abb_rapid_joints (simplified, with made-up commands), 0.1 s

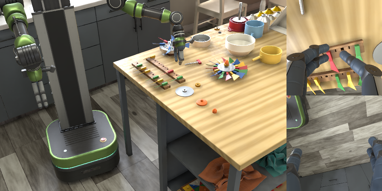R joints -4 55 20 3 -115 5, 660 -171 1046, 0 0 -100, 100 0 0, 126, tips 0 -75 146, 12 74 147, -12 74 147. L joints 56 16 62 36 -66 103, 400 602 895, -6 1 -100, 99 -16 -6, 20, tips 0 19 146, 12 -18 147, -12 -18 146. Torso joints 837. Base. Camera 1911 -129 1810, -78 26 -56, 35 93 -6
T_ROB_R: MoveAbsJ [-4.3,54.8,20.4,3.0,-115.1,4.6], v10, fine, tool0;
T_ROB_R: g_MoveTo 126.1;
T_ROB_R: Set_thumb [0.0,-74.8,145.6];
T_ROB_R: Set_index [11.5,73.6,146.7];
T_ROB_R: Set_middle [-11.5,73.6,146.7];
T_ROB_L: MoveAbsJ [56.2,16.4,62.0,36.3,-66.2,103.2], v10, fine, tool0;
T_ROB_L: g_MoveTo 20.3;
T_ROB_L: Set_thumb [0.0,19.4,145.5];
T_ROB_L: Set_index [11.5,-18.1,146.6];
T_ROB_L: Set_middle [-11.5,-17.8,146.4];
Set_torso [837.4];
Set_base [0.0,0.0,0.0];

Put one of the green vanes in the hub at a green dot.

T_ROB_R: MoveAbsJ [-4.3,54.8,20.5,3.0,-115.2,4.6], v10, fine, tool0;
T_ROB_L: MoveAbsJ [48.9,16.6,60.9,31.3,-52.4,123.6], v300, fine, tool0;
T_ROB_L: g_MoveTo 20.1;
T_ROB_L: Set_thumb [0.0,19.5,145.5];
T_ROB_L: Set_index [11.5,-18.2,146.6];
T_ROB_L: Set_middle [-11.5,-17.0,146.4];
Set_base [0.0,0.1,0.0];
